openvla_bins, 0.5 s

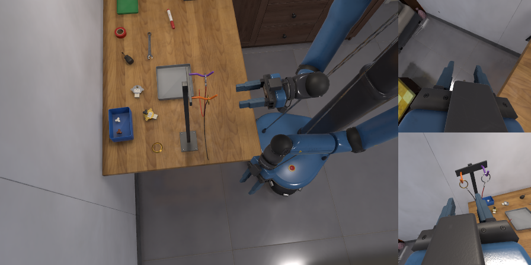R 129 -111 841, -99 15 6, -10 -90 43, 50. L 193 210 1091, -43 74 51, -49 -67 56, 50. Base. Camera 1263, 1 -34 -94

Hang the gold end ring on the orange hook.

157 125 129 128 128 128 135 128 128 128 128 128 128 135 128 128 128
